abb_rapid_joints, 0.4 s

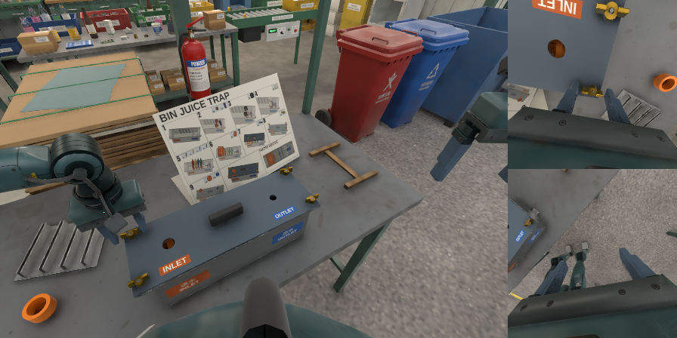R joints 97 72 -77 115 -79 107 46, 379 -328 318, 0 -1 -100, 0 -100 1, 96. L joints 85 67 -100 122 -99 79 85, 367 276 131, 0 0 -100, -48 88 0, 48. Torso joints 490. Base. Camera 111 3 572, 72 2 -69, 3 -100 0
T_ROB_R: MoveAbsJ [97.5,71.7,-77.1,115.3,-79.3,107.1,45.6], vmax, fine, tool0;
T_ROB_R: g_MoveTo 95.5;
T_ROB_L: MoveAbsJ [85.5,67.5,-100.3,122.4,-99.5,78.8,84.9], vmax, fine, tool0;
T_ROB_L: g_MoveTo 47.6;
Set_torso [489.8];
Set_base [0.0,0.0,0.0];

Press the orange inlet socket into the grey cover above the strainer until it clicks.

T_ROB_R: MoveAbsJ [97.5,71.7,-77.1,115.4,-79.3,107.1,45.7], vmax, fine, tool0;
T_ROB_L: MoveAbsJ [89.0,69.8,-97.1,125.4,-95.1,83.7,84.5], vmax, fine, tool0;
T_ROB_L: g_MoveTo 67.6;
